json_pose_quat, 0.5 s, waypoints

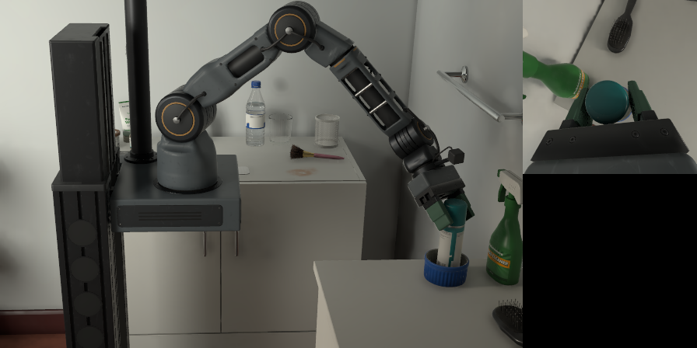R 604 -262 139, 38 -62 -69, -85 -53 1, 54. Camera 120 -1574 728, 7 93 -35, 100 -6 2
{"arm": {"position": [0.604, -0.262, 0.139], "rotation": [0.194, 0.804, -0.446, 0.341], "gripper": 0.054}}

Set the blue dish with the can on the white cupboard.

{"arm": {"position": [0.599, -0.256, 0.139], "rotation": [0.199, 0.802, -0.438, 0.353], "gripper": 0.094}}
